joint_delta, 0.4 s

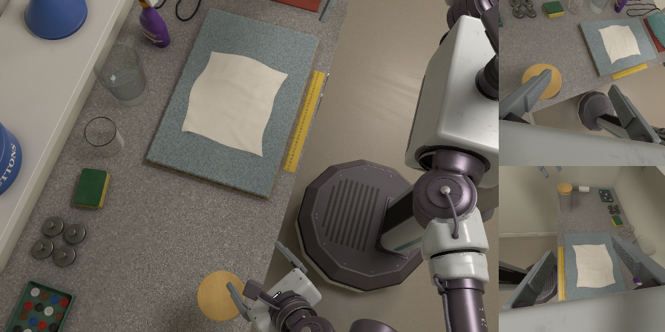R joints 106 54 -57 121 -64 32 -97, 429 -80 1307, 16 79 -60, 95 4 31, 104. L joints 71 111 -40 123 -68 36 -86, 351 418 1199, 52 -42 -74, -53 -84 10, 104. Torso joints 761. Camera 339 498 2045, 10 -30 -95, -95 -31 0

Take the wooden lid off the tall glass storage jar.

R500501501501500500501500 L464493437479524340503500
